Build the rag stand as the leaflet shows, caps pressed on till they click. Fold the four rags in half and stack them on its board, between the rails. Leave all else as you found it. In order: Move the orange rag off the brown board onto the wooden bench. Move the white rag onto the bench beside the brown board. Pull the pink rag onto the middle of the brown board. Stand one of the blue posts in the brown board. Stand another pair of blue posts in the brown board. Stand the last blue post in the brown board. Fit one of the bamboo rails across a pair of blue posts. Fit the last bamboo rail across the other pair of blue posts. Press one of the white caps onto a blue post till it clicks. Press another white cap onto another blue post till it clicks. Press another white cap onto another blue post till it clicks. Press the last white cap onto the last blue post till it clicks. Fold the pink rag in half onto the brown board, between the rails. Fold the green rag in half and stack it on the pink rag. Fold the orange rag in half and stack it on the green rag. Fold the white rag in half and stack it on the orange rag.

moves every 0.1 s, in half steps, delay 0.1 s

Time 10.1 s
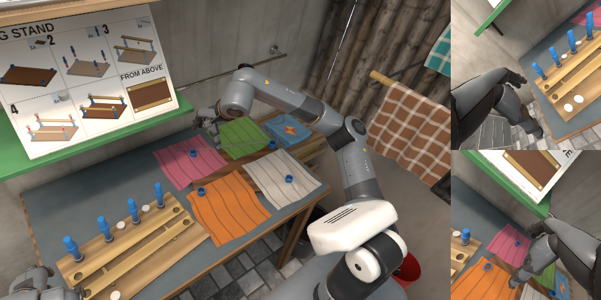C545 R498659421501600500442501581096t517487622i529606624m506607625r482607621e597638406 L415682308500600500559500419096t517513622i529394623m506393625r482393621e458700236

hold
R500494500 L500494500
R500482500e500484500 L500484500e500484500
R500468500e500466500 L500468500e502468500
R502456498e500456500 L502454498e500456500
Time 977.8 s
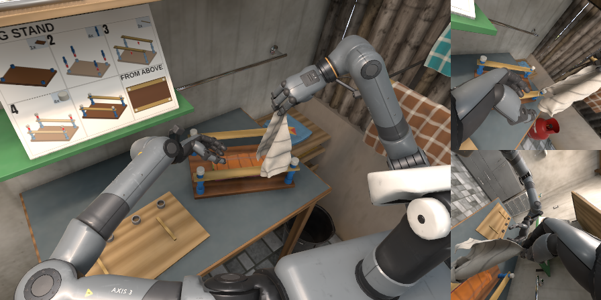C545 R547623412466590529417487445000t514542624i524551625m506552625r487548621e637645387 L508657400591539489500474403041t517482624i526425625m506425625r485425621e439633294

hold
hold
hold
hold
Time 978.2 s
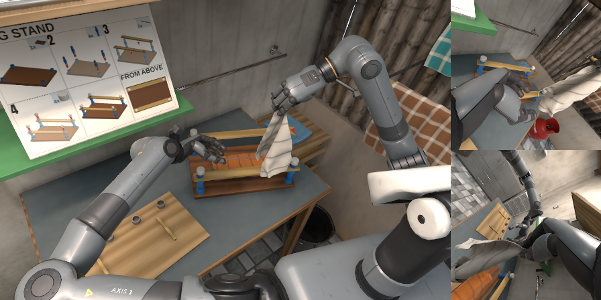C545 R547623412466590529417487445000t514542624i524551625m506552625r487548621e637645387 L508657400591539489500474403041t517482624i526425625m506425625r485425621e439633294

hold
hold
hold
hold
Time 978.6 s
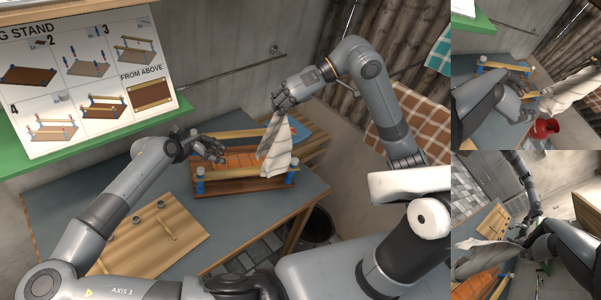C545 R547623412466590529417487445000t514542624i524551625m506552625r487548621e637645387 L508657400591539489500474403041t517482624i526425625m506425625r485425621e439633294

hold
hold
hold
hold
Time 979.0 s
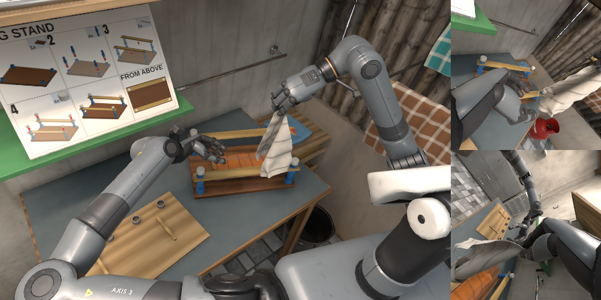C545 R547623412466590529417487445000t514542624i524551625m506552625r487548621e637645387 L508657400591539489500474403041t517482624i526425625m506425625r485425621e439633294

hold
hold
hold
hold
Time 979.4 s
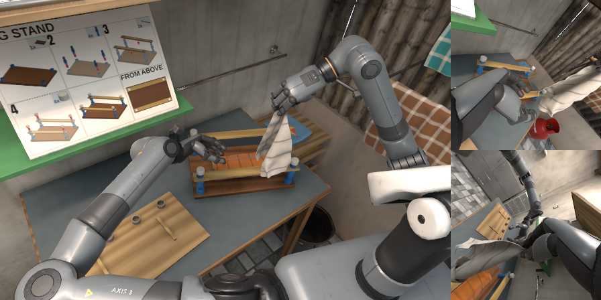C545 R547623412466590529417487445000t514542624i524551625m506552625r487548621e637645387 L508657400591539489500474403041t517482624i526425625m506425625r485425621e439633294

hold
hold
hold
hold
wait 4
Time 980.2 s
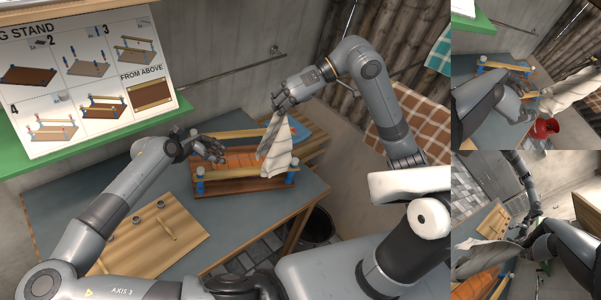C545 R547623412466590529417487445000t514542624i524551625m506552625r487548621e637645387 L508657400591539489500474403041t517482624i526425625m506425625r485425621e439633294

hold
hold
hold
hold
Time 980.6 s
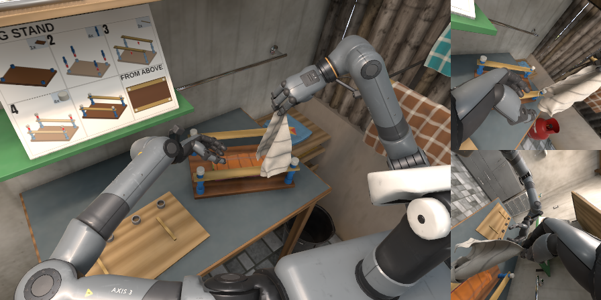C545 R547623412466590529417487445000t514542624i524551625m506552625r487548621e637645387 L508657400591539489500474403041t517482624i526425625m506425625r485425621e439633294

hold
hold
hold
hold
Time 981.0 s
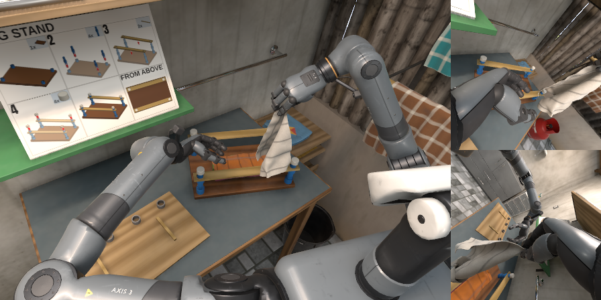C545 R547623412466590529417487445000t514542624i524551625m506552625r487548621e637645387 L508657400591539489500474403041t517482624i526425625m506425625r485425621e439633294

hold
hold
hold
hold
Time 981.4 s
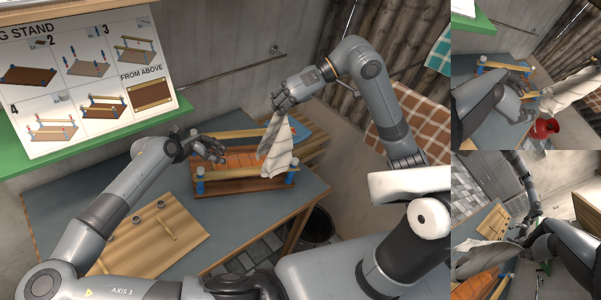C545 R547623412466590529417487445000t514542624i524551625m506552625r487548621e637645387 L508657400591539489500474403041t517482624i526425625m506425625r485425621e439633294

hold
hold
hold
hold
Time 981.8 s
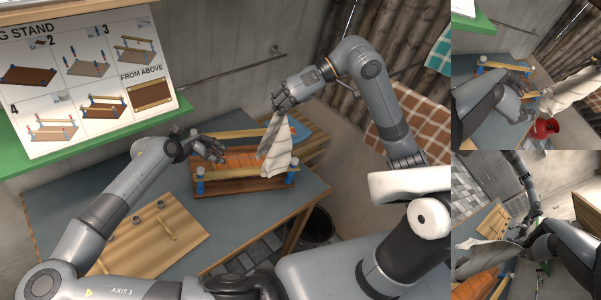C545 R547623412466590529417487445000t514542624i524551625m506552625r487548620e637645387 L508657400591539489500474403041t517482624i526425625m506425625r485425621e439633294

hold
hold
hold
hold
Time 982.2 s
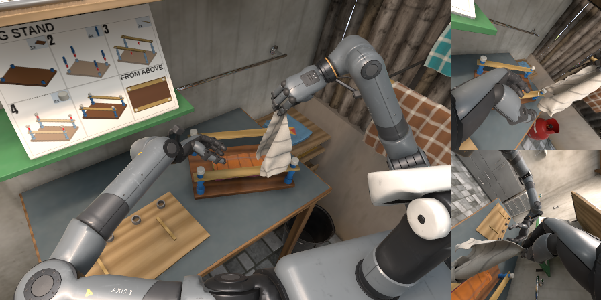C545 R547623412466590529417487445000t514542624i524551625m506552625r487548621e637645387 L508657400591539489500474403041t517482624i526425625m506425625r485425621e439633294

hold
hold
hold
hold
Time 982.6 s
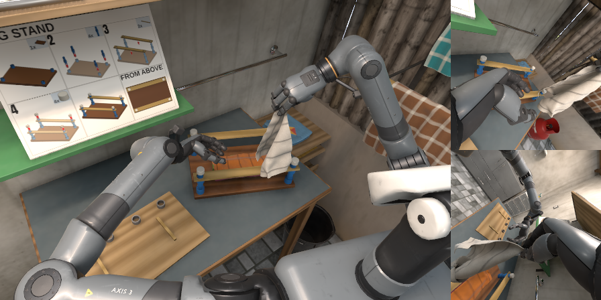C545 R547623412466590529417487445000t514542624i524551625m506552625r487548621e637645387 L508657400591539489500474403041t517482624i526425625m506425625r485425621e439633294

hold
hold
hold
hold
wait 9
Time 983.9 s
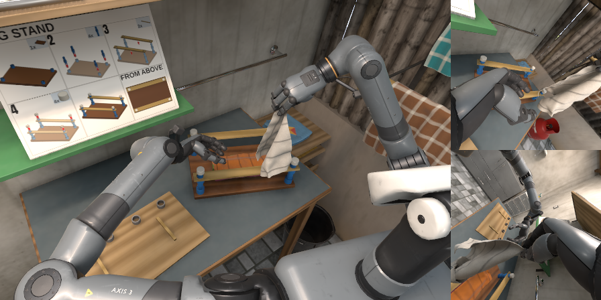C545 R547623412466590529417487445000t514542624i524551625m506552625r487548621e637645387 L508657400591539489500474403041t517482624i526425625m506425625r485425621e439633294

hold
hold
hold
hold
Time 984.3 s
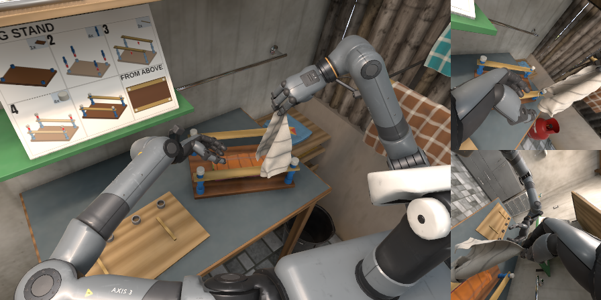C545 R547623412466590529417487445000t514542624i524551625m506552625r487548621e637645387 L508657400591539489500474403041t517482624i526425625m506425625r485425621e439633294

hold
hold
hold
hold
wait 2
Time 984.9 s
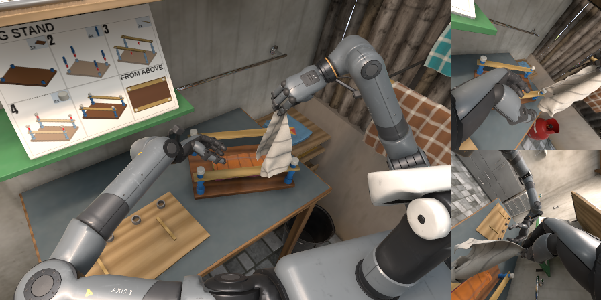C545 R547623412466590529417487445000t514542624i524551625m506552625r487548621e637645387 L508657400591539489500474403041t517482624i526425625m506425625r485425621e439633294

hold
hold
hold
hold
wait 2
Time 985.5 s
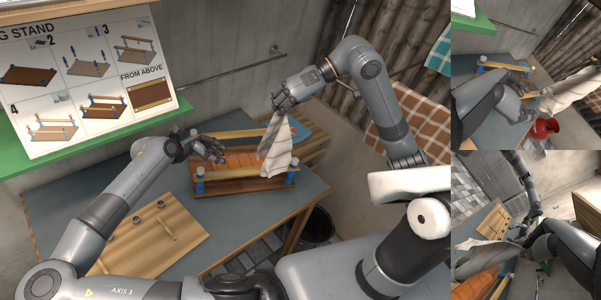C545 R547623412466590529417487445000t514542624i524551625m506552625r487548621e637645387 L508657400591539489500474403041t517482624i526425625m506425625r485425621e439633294

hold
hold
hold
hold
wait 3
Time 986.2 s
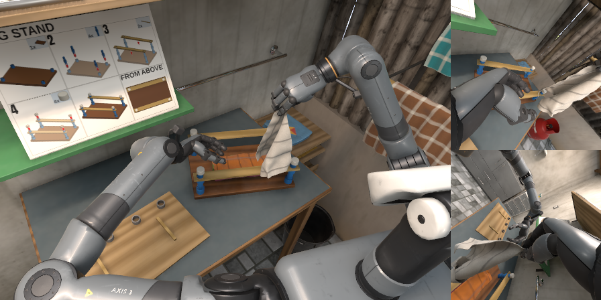C545 R547623412466590529417487445000t514542624i524551625m506552625r487548621e637645387 L508657400591539489500474403041t517482624i526425625m506425625r485425621e439633294

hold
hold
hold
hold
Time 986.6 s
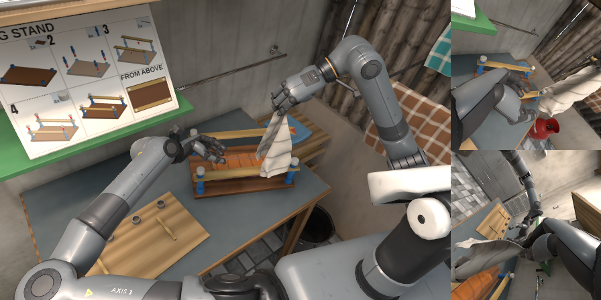C545 R547623412466590529417487445000t514542624i524551625m506552625r487548621e637645387 L508657400591539489500474403041t517482624i526425625m506425625r485425621e439633294

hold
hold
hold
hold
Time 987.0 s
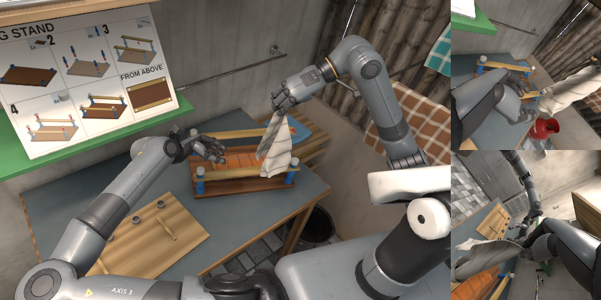C545 R547623412466590529417487445000t514542624i524551625m506552625r487548621e637645387 L508657400591539489500474403041t517482624i526425625m506425625r485425621e439633294

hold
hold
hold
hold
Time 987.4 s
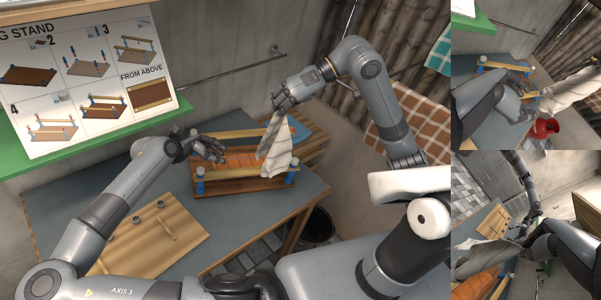C545 R547623412466590529417487445000t514542624i524551625m506552625r487548621e637645387 L508657400591539489500474403041t517482624i526425625m506425625r485425621e439633294

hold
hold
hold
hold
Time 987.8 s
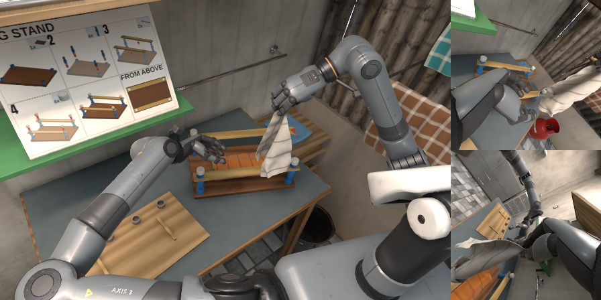C545 R547623412466590529417487445000t514542624i524551625m506552625r487548621e637645387 L508657400591539489500474403041t517482624i526425625m506425625r485425621e439633294

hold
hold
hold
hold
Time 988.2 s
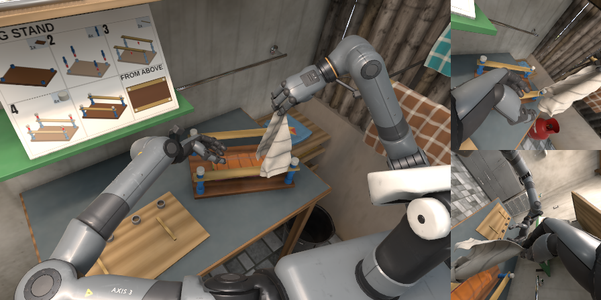C545 R547623412466590529417487445000t514542624i524551625m506552625r487548621e637645387 L508657400591539489500474403041t517482624i526425625m506425625r485425621e439633294

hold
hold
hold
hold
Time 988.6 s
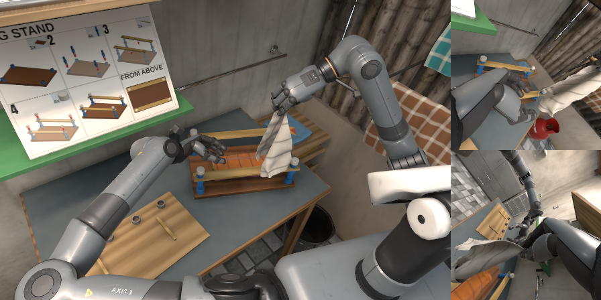C545 R547623412466590529417487445000t514542624i524551625m506552625r487548621e637645387 L508657400591539489500474403041t517482624i526425625m506425625r485425621e439633294

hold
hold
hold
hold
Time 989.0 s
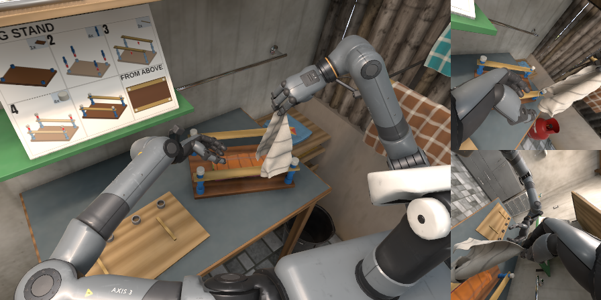C545 R547623412466590529417487445000t514542624i524551625m506552625r487548621e637645387 L508657400591539489500474403041t517482624i526425625m506425625r485425621e439633294

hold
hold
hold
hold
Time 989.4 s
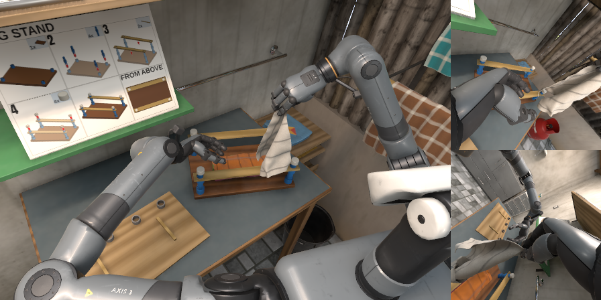C545 R547623412466590529417487445000t514542624i524551625m506552625r487548621e637645387 L508657400591539489500474403041t517482624i526425625m506425625r485425621e439633294

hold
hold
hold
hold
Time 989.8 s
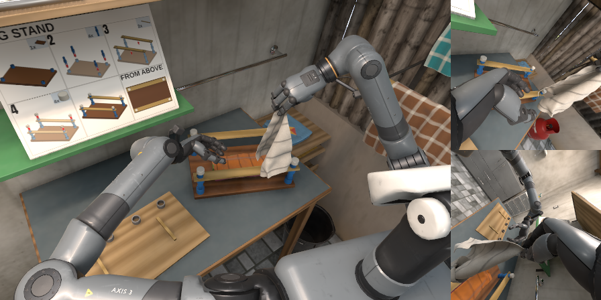C545 R547623412466590529417487445000t514542624i524551625m506552625r487548621e637645387 L508657400591539489500474403041t517482624i526425625m506425625r485425621e439633294

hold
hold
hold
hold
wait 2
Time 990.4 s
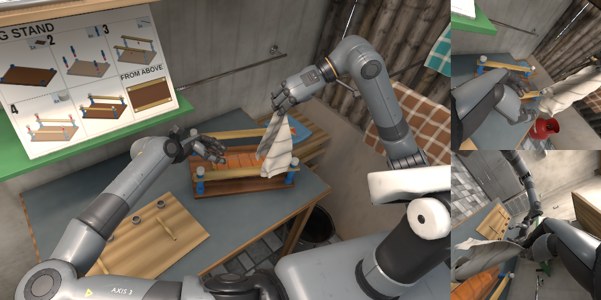C545 R547623412466590529417487445000t514542624i524551625m506552625r487548621e637645387 L508657400591539489500474403041t517482624i526425625m506425625r485425621e439633294

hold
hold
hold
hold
R500500500498506502500
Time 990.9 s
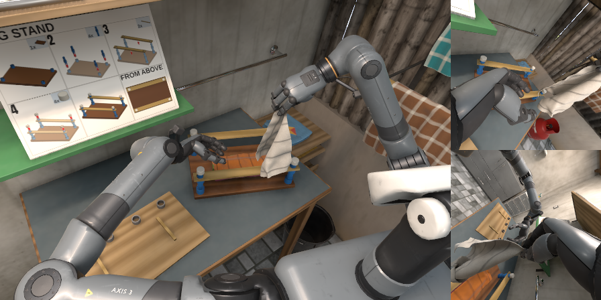C545 R547623412466590529417487445000t514542624i524551625m506552625r487548621e637645387 L508657400591539489500474403041t517482624i526425625m506425625r485425621e439633294

R502500500498514502500 L502500502
R502498502498520500500 L504502502
R502498502498526500500 L504502502
R500500504498530502500 L504502502502498502500
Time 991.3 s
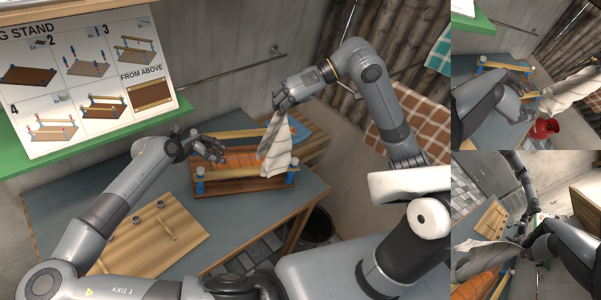C545 R548623412469590530413485453000t514542624i524551625m506552625r487548621e638645386 L508658400591539489500474403041t517482624i526425625m506425625r485425621e439634295

R500500504496530502500 L502502504
R502500502496530502500 L504502504
R502500502498530502500 L504502504500498502500
R502500504498530502500 L504502504
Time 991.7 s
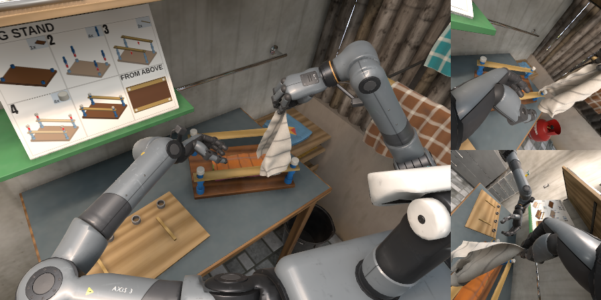C545 R548623413475591534405484475000t514542624i524551625m506552625r487548620e641645385 L509658401591540490501475403041t517482624i526425625m506425625r485425621e439634295

R502498504496530502500 L504502502
R500498502496530502500 L502502504
R500500504498528500500 L502502504502498502500
R502500504498530500500 L504502504
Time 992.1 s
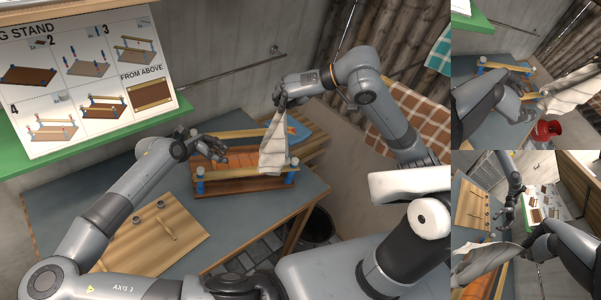C545 R548623414482591537402482497000t514542624i524551625m506552625r487548620e643644385 L509659402591541491502475403041t517482624i526425625m506425625r485425621e439634296

R502500504496530502500 L504502502
R502500504496530502500 L504502502500498502500
R500500504498530502500 L504502504
R500498504498530502500 L504502504
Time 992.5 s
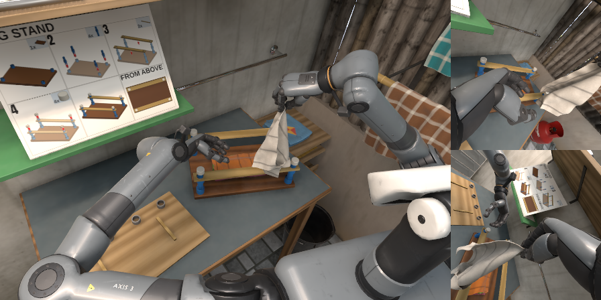C545 R549623415490592537404482520000t514542624i524551625m506552625r487548620e644641385 L510659403590542492503475403041t517482624i526425625m506425625r485425621e439634296

R502500504498528502500 L504502504502500502500
R502500504498528502500 L504502504
R502500504498530502500 L504502502500498502500
R500500504498530504500 L504502502
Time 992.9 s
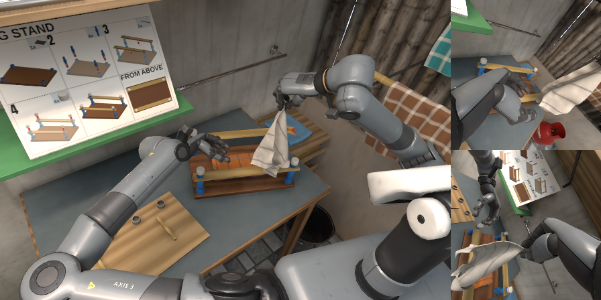C545 R549623417497593537411481541000t515542624i524551625m506552625r487548621e643639386 L511660404590543493504476403041t517482624i526425625m506425625r485425621e439634297

R500498504498530504500 L504502502
R502500504498530504500 L504502504502500502500
R502500506498530502500 L502502504502498502500
R502500506498530502500 L504504504
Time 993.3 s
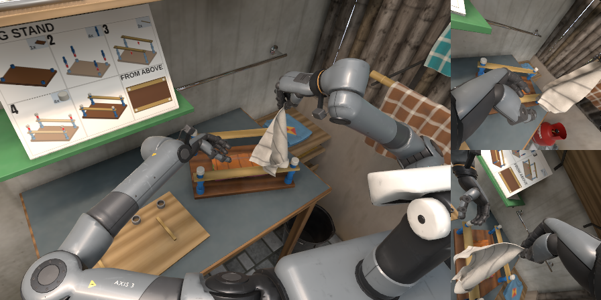C545 R550623418503593535423480560000t515542624i524551625m506552625r487548621e640637387 L512660405589545494505476403041t517482624i526425625m506425625r485425621e439634298

R502498504498530504500 L504504502
R502500504500530504500 L504502502500500502500
R502500504500530504500e494472504 L504502504
R502500504500528504500e498462504 L504502504502498502500
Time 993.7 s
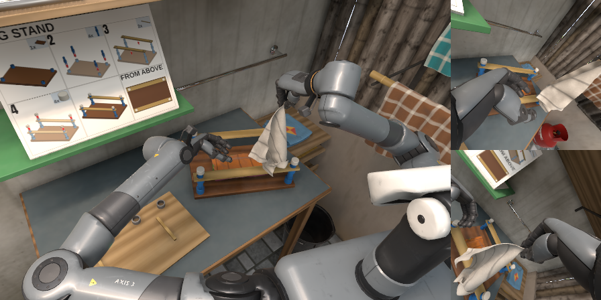C545 R550623419508594533439479577000t515542624i524552625m506552625r487548620e636634388 L512661406589545495506476403041t517482624i526425625m506425625r485425621e439634299

R502498506500528504500e500460502 L504502504
R502500506500530506500e498460500 L504502502500498502500
R502498504500530506500e496460500 L502502504
R504500504500530504500e494462500 L502502504
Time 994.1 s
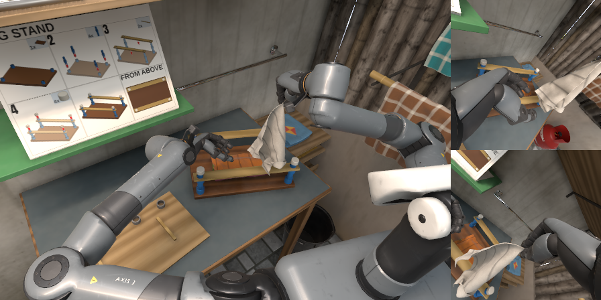C545 R551623420512595530459477588000t515542624i524552625m506551625r487548621e636625389 L513662407588547496508477403041t517482624i526425625m506425625r485425621e439634300

R502498506500526504500e490464499 L504500504502498502500
R502500504500516504500
L502500500500500500500
hold
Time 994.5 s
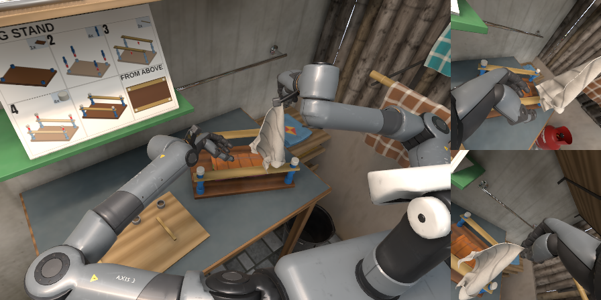C545 R551623421514595528476476594000t515542624i524552625m506551625r487548620e635619389 L514662407588548497509478403041t517482624i526425625m506425625r485425621e439634300

hold
hold
hold
hold
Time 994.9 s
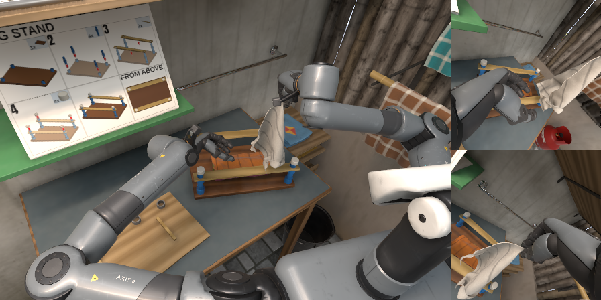C545 R552623421514595528476476594000t515542624i524552625m506551625r487548620e635619389 L514662408588547497508477403041t517482624i526425625m506425625r485425621e439634300

L500500498
hold
R500500500500508500500e496482498 L500500500
R500500502500520502500e492470498 L502502502
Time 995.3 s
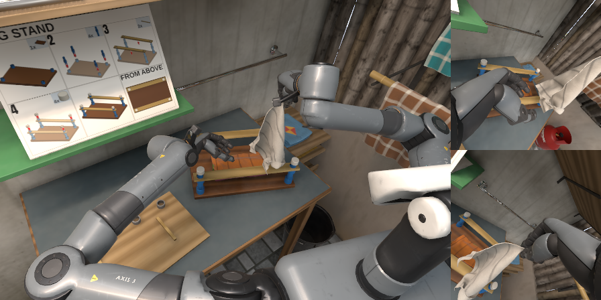C545 R552623421514595528476476594000t515542624i524552625m506551625r487548620e635619389 L514662407588547497508477403041t517482624i526425625m506425625r485425621e439634300

R502498504500528504500e488466497 L504502504500498502500
R502498506500530506500e486466497 L504502504
R502498506500528506500e484468497 L504502504502500502500
R502498504500528506500e484464495 L504502504
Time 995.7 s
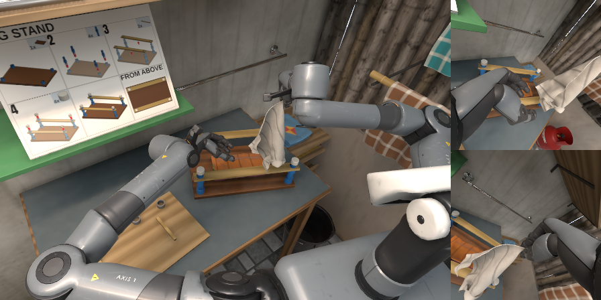C545 R552623422516596524494476597000t515542624i524552625m506551625r487548620e632612388 L514663408588548497509477403041t517482624i526425625m506425625r485425621e439634301

R502500504500530506500e485456491 L504502502500498502500
R502500504500530504500e485448487 L504502502
R502498504500530504500e485448485 L504502502502498502500
R502498504502530506500e483450483 L504502504
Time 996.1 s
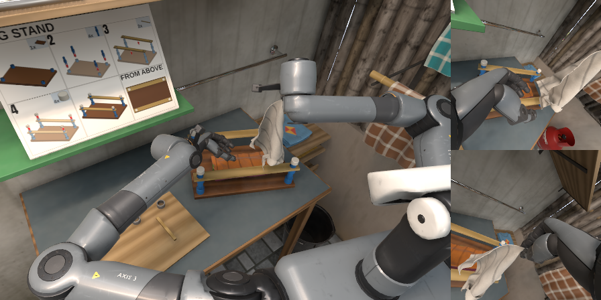C545 R552623423518596520517477596000t515542624i524552625m506551625r487548620e629603386 L515663409587549498510478403041t517482624i526425625m506425625r485425621e440635302

R502500504502528506500e481452483 L504502504
R502498504500528506500e479456483 L504502504
R502498504500530506500e477458483 L502502504500498502500
R502498504500530504500e475462482 L502502502
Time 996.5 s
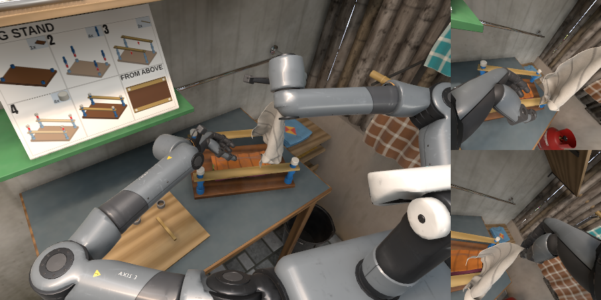C545 R553623424518597517539477589000t515542624i524552625m506551625r487548620e625593382 L516664410587550499511479403041t517482624i526425625m506425625r485425621e440635303

R502498502500526504500e477468483 L504502502502498502500
R502500502502524504500e479474485 L504502502
R502500502502520504500e481478487 L504500502
R502500502500514504500 L502500502
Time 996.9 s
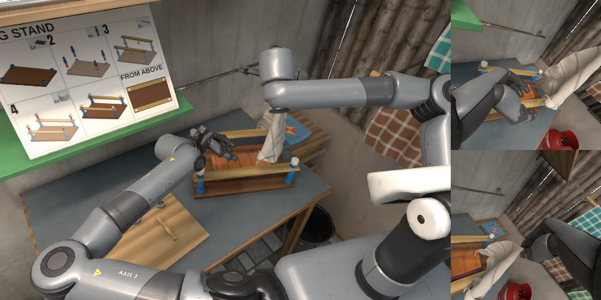C545 R553623424518597514557479579000t515542624i524552625m506551625r487548620e620586379 L516664411586551500513480403041t517482624i526425625m506425625r485425621e440635303

R500500500500508502500e490490493
R500498500500504500500
hold
hold
